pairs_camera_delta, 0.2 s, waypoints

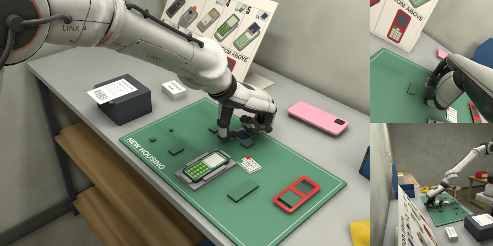R 145 32 955, 4 79 61, 86 -33 38, 15, tips 24 41 155, 24 91 157, 9 62 105, -14 57 93, -30 56 84. Camera 602, -1 -80 -60

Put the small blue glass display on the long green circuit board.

position x=+0 y=+0 z=+0 grip=-3 thumb thumb_x=+1 thumb_y=+2 thumb_z=-1 index index_x=+0 index_y=-3 index_z=-1 middle middle_x=+0 middle_y=-1 middle_z=-5 ring ring_x=+0 ring_y=+0 ring_z=-4 little little_x=+1 little_y=+0 little_z=-4
